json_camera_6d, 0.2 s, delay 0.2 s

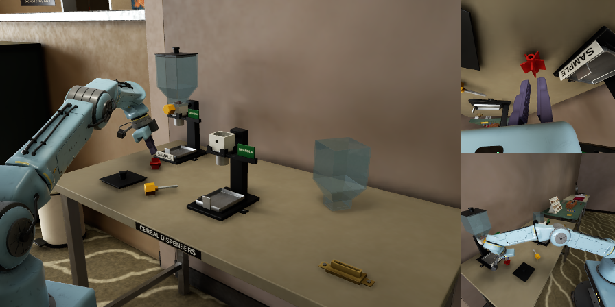R -262 -14 1388, 35 90 27, 4 -30 95, 13. Base. Camera 1202, 0 -95 -31
{"arm": {"position": [-0.262, -0.014, 1.388], "rotation": [-0.937, 0.321, 0.137, 0.035, -0.303, 0.952], "gripper": 0.013}, "base": [0.000, 0.000, 0.000]}

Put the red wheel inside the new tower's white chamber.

{"arm": {"position": [-0.258, 0.008, 1.394], "rotation": [-0.940, 0.313, 0.135, 0.035, -0.303, 0.952], "gripper": 0.013}, "base": [0.000, 0.000, 0.000]}
